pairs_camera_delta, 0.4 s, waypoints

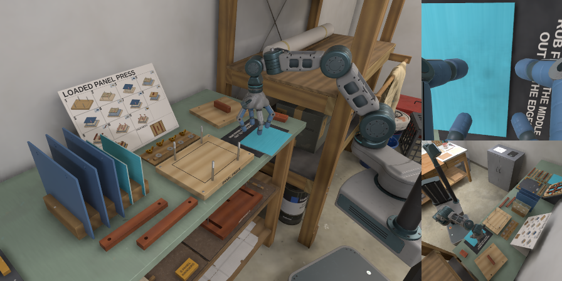R 194 -61 1252, 8 87 48, -16 -46 87, 80, tips 0 -49 157, 49 0 158, 0 49 158, -49 0 158. Base. Camera 666, 2 -84 -54

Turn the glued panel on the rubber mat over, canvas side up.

position x=+4 y=+23 z=+10 rotation rx=+0.1 ry=-0.1 rz=+0.1 grip=+1 thumb thumb_x=+0 thumb_y=+0 thumb_z=+0 index index_x=+0 index_y=+0 index_z=+0 middle middle_x=+0 middle_y=+0 middle_z=+0 ring ring_x=+0 ring_y=+0 ring_z=+0
